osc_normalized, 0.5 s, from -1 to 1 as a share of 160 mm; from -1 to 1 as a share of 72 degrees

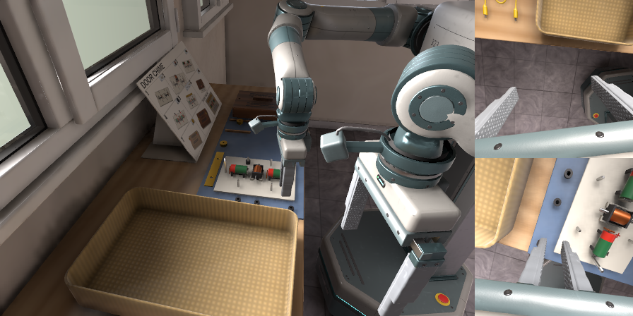R 546 158 820, 0 0 -100, -5 -100 0, 26. L 503 486 974, 0 0 -100, 0 -100 0, 128. Base. Camera 704 732 1351, -5 -80 -60, -100 6 0

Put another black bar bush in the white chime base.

[-0.032, 0.068, -0.100, 0.000, 0.000, 0.000, 0.59, 0.000, -0.003, 0.001, 0.000, 0.000, 0.000, -1.00, 0.000, 0.000, 0.000]
